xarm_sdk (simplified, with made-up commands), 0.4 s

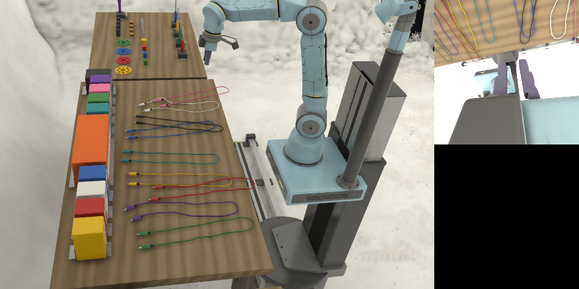R 458 -161 385, 13 -1 -99, -2 -100 0, 20. Base. Camera 719 1279 1138, -18 -77 -62, -98 17 7
arm.set_servo_cartesian([457.9, -160.8, 385.1, 179.8, -7.3, -1.1])
arm.set_gripper_position(232)
base.move(0.0, 0.0, 0.0)

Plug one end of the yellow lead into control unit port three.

arm.set_servo_cartesian([517.5, -113.9, 318.8, 179.9, -11.5, -2.0])
